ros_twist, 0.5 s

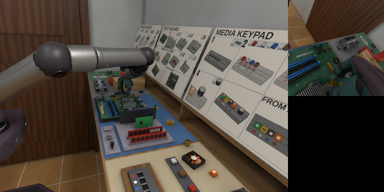R 600 86 50, 0 0 -100, -45 89 -1, 11, tips 15 34 124, 23 60 125, 6 59 124, -10 40 62, -21 40 56. Base. Camera 405 -673 372, 34 86 -38, 94 -34 6

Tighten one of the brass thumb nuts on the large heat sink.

twist: {linear: {x: -0.003, y: 0.000, z: 0.000}, angular: {x: 0.00, y: -0.01, z: -2.07}}
gripper: {position: 0.000}
thumb: {thumb_x: 0.000, thumb_y: 0.000, thumb_z: 0.000}
index: {index_x: 0.000, index_y: 0.000, index_z: 0.000}
middle: {middle_x: 0.000, middle_y: -0.002, middle_z: -0.002}
ring: {ring_x: 0.000, ring_y: 0.002, ring_z: -0.009}
little: {little_x: -0.002, little_y: 0.001, little_z: -0.005}
cmd_vel: {linear: {x: 0.000, y: 0.000}, angular: {z: 0.000}}
